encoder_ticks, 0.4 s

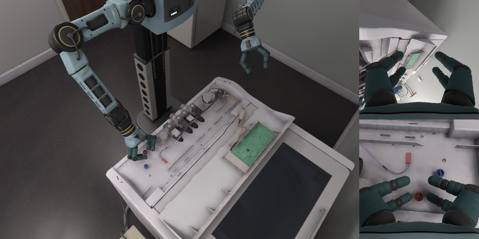R joints 12 101 -61 103 -87 -2 -92, 423 -509 990, 66 6 -75, 9 -100 0, 28, tips 19 -22 109, 19 22 109, -19 22 109, -19 -22 109. L joints 58 43 -69 124 -152 72 99, 525 64 1160, 72 -26 -64, 68 45 58, 60, tips 19 38 131, 19 -38 131, -19 -38 131, -19 38 131. Torso joints 873. Camera 776 -726 1902, -35 40 -84, 73 68 2
2179,3192,1351,3215,1059,2023,1005,28,19,-22,109,19,22,109,-19,22,109,-19,-22,109,2709,2541,1263,3464,324,2869,3170,60,19,38,131,19,-38,131,-19,-38,131,-19,38,131,873

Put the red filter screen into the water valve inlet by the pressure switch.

2141,3215,1385,3233,1140,2015,941,28,19,-21,109,19,21,109,-19,22,109,-19,-22,109,2709,2542,1263,3465,324,2869,3170,60,19,38,131,19,-38,131,-19,-38,131,-19,38,131,872
